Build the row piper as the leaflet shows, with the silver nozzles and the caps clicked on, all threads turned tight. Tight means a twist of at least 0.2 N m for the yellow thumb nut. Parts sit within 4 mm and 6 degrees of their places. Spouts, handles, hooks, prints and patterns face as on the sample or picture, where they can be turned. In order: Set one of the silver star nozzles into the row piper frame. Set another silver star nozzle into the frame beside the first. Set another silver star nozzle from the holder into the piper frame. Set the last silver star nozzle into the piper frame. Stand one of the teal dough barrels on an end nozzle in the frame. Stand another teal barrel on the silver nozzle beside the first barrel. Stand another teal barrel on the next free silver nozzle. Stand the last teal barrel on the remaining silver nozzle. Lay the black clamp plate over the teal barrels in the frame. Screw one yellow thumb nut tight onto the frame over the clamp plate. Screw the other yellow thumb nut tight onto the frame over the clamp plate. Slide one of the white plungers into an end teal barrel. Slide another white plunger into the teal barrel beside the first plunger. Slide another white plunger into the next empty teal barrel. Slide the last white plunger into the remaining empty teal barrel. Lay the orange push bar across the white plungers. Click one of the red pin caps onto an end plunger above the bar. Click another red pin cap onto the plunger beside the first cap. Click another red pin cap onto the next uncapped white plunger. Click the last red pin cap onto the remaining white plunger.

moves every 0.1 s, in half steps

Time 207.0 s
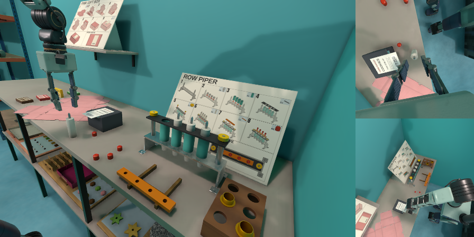C522 R397554395500600500444500417044e385418339

R503542499
R502544501
R502544501
R499538502
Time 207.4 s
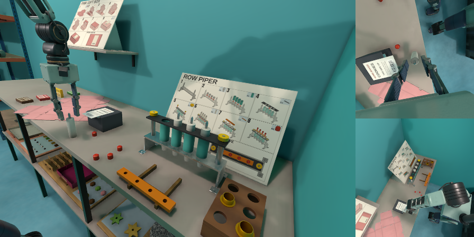C522 R398565394500600499444500417044e384422347

R500526500
R500514500
R500508500
R500504500
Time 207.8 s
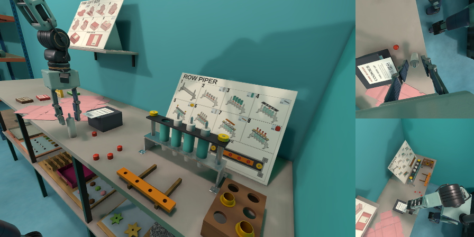C522 R398569394500600500444500417044e384424350

hold
hold
R500500500500500500471
hold
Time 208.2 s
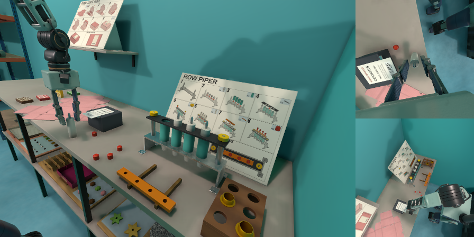C522 R398569394500600500444500417036e385424350

hold
hold
hold
hold
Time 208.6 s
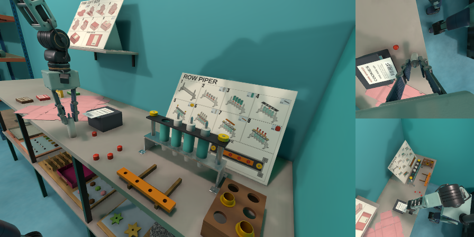C522 R398569394500600500444500417026e385424350

R500498500
R503482499
R510462499
R529444493
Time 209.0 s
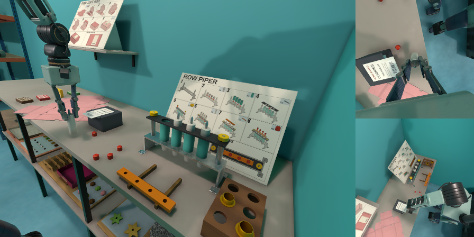C522 R399563394500600500444500417025e385422347

R552436487
R572436484
R585444482
R592452481
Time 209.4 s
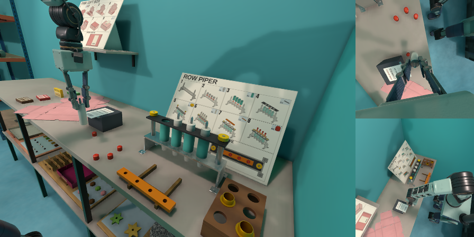C522 R415550391500600500444500417025e392415336

R595458481
R597460480
R596460482
R596460482
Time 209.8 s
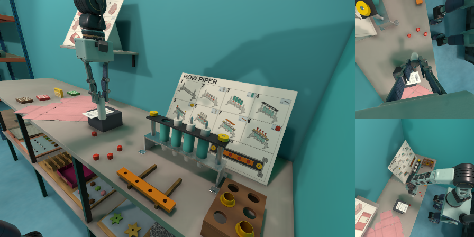C522 R437541386499600500444500417025e399413331

R595462481
R596462479
R597462480
R596462482
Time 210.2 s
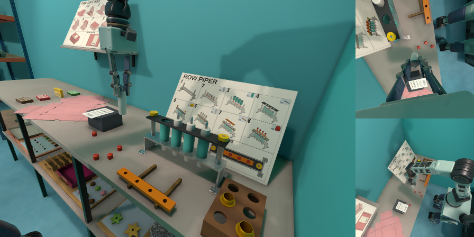C522 R458532382499600500444500417025e405413330

R596462482
R597464480
R600468479
R600480479
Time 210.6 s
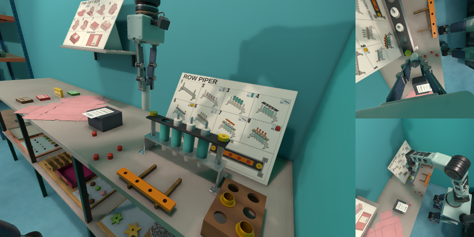C522 R479525377499600500444499417025e413415334

R594492482
R574512485501500498500
R548528492
R524526497
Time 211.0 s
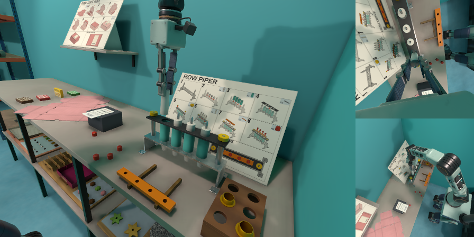C522 R494528374499600500444500417025e422420339

R509518500
R501512498
R499508497
R500504500
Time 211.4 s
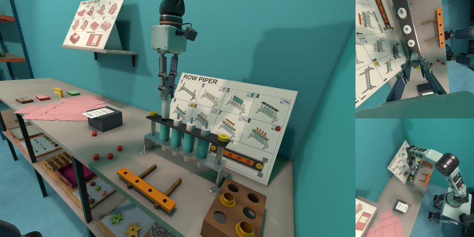C522 R494531374500600500444500417025e423421340

hold
hold
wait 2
R501508498
R502518496
